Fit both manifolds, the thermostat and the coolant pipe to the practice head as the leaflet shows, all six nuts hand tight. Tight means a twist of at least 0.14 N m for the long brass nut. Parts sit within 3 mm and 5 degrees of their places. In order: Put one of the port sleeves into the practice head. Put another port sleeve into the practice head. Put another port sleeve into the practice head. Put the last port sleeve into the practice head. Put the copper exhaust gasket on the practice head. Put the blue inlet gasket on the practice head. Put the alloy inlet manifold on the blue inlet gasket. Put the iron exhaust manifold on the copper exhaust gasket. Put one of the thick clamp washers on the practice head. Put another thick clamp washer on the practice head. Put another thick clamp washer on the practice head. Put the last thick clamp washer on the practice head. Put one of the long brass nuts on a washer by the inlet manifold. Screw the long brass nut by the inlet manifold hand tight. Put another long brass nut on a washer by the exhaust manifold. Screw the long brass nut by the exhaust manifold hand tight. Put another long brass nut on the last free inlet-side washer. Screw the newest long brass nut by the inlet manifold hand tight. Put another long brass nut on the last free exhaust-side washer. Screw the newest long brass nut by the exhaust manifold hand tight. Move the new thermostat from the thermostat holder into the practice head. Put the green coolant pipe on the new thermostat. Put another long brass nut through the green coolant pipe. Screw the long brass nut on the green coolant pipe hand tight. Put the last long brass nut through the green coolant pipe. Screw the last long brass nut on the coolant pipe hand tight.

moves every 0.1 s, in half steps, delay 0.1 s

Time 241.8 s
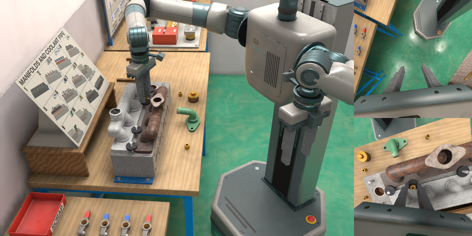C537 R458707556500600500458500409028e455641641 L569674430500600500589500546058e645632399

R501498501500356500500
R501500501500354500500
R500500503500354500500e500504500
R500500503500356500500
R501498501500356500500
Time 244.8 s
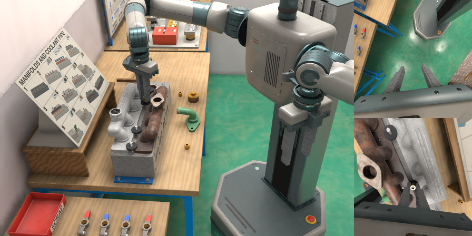C537 R458707556500600500427500569017e455638641 L570674430500600500589500546058e645631399

R500498503500652500500e501488499
R500498503500652500500
R500498503500652500500
R500498503500652500500
R500498503501652501500e500488497
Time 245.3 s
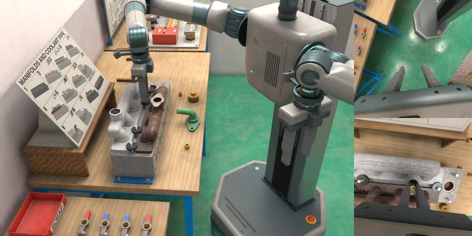C537 R458707556500600500527500596017e455636641 L570674430500600500589500546058e645631399

R500498503501634501500
R500498503501590501500
hold
hold
hold
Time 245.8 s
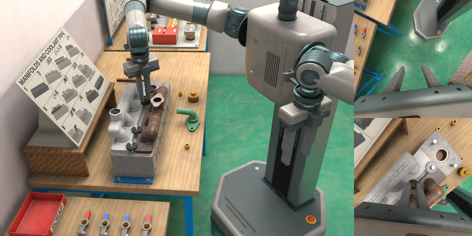C537 R458708556500600500588500547017e455635641 L570674430500600500589500546058e645631399

hold
R500498503500500500515
R500498503500500500511
hold
hold
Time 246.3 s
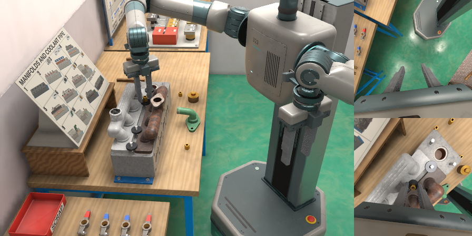C537 R458707556500600500589500545028e456635641 L569674430500600500589500546058e645631399

R501498501500496500500
R501498501500460500500
R501498501500414500500
R501500501500376500500e497508497
R501500501500358500500
